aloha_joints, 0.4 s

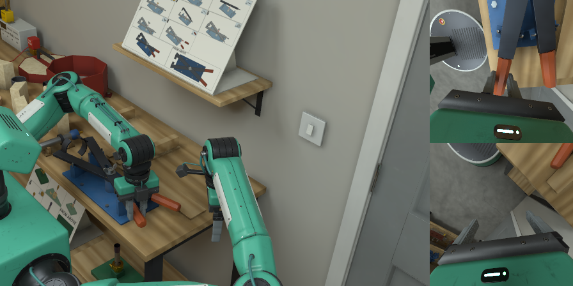R joints 111 52 -85 110 -69 106 -78, 501 -251 958, -1 1 -100, 64 77 0, 110. L joints 111 14 -89 111 111 -89 -9, 414 -41 891, 0 1 -100, 96 -27 -1, 25. Torso joints 403. Base. Camera -259 -942 1830, 62 58 -53, 72 -69 8
[1.940, 0.246, -1.557, 1.939, 1.943, -1.547, -0.151, 0.23, 1.944, 0.910, -1.479, 1.922, -1.205, 1.845, -1.369, 1.00, 0.403, 0.000, 0.000, 0.000]

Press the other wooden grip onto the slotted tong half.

[1.940, 0.244, -1.557, 1.937, 1.944, -1.548, -0.151, 0.38, 1.944, 0.910, -1.479, 1.921, -1.205, 1.845, -1.369, 1.00, 0.403, 0.000, 0.000, 0.000]
